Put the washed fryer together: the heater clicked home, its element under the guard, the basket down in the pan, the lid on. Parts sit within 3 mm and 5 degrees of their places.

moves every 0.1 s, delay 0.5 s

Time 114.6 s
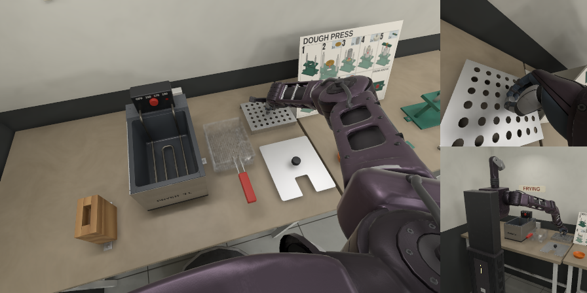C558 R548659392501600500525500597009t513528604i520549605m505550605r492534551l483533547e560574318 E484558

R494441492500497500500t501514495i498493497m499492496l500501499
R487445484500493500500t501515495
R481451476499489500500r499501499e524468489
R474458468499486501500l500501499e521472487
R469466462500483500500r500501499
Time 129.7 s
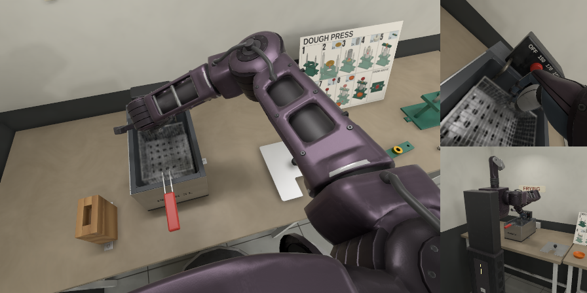C558 R453632349504600502481499598000t512535603i520544605m505545605r491536547l482535543e517557323 E484558

hold
hold
Rt507536475i495480489m498481488
Rt502514494i498493497m500493497
Rt500499500i500501500m500501500
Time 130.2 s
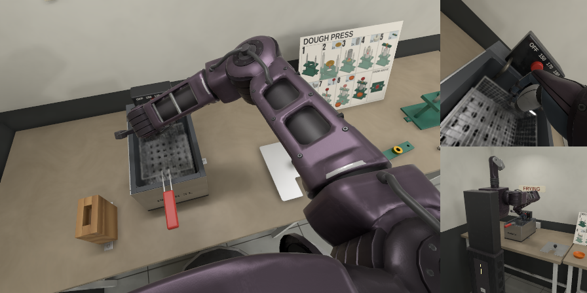C558 R453634349504600507483494598000t512536603i520544605m505545605r491536547l482535543e516558322 E484558

Rt500497500i500503500m500503500
Rt500496500i500504500m500504500
R500499499501500500500m499503500
Rm499501500r500500501l500500501
Rr500498503l500500502
Rt500499501r500499503l500499502
Rr500499505l501498505
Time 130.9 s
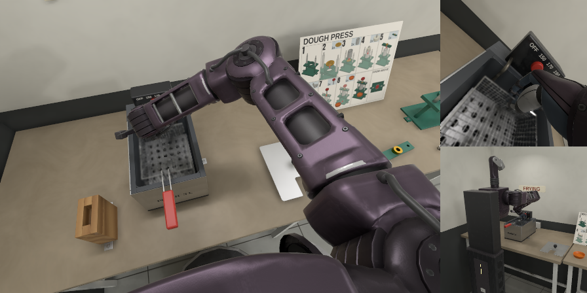C558 R453634349503600507482493598001t512533604i520546605m506547606r491536547l482535543e516558322 E484558

Rl500499503
Rr500500503l500500503
Rr500500502
hold
R499494499t501489500i500512500m501511500l501500501
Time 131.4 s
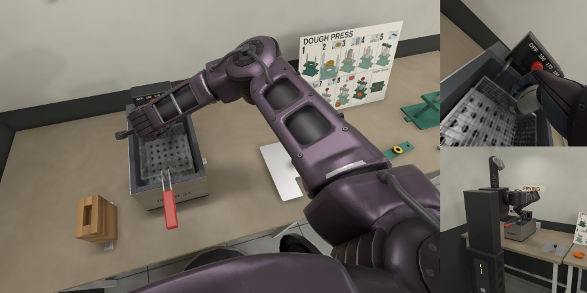C558 R453634350503600508482493598007t512530604i520549605m505549605r491535550l482534545e516558322 E484558

R499483499t501478500i500523500m501522500r500499501
R500475499i500520500
R500474499m500516499l500499501
R500482499
R499491499t500498500m500502500
Rm500499501
